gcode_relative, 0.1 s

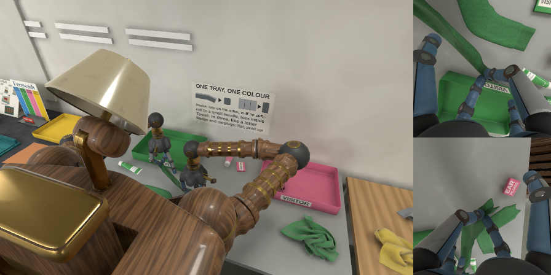R 491 -25 961, 0 0 -100, -56 83 0, 0, tips 0 -7 179, 116 0 177, 0 13 179, -116 0 177. L 643 242 961, -1 -1 -100, -90 43 0, 0, tips 0 19 177, 116 0 177, 0 0 177, -115 0 177. Base. Camera -244 -368 1908, 75 28 -60, 35 -94 -1

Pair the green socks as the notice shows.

T1 G91 G1 X-2.7 Y13.9 Z0.2 A-0.3 B0.1 C0.4 S0.0
T2 G91 G1 X-3.0 Y14.6 Z-0.2
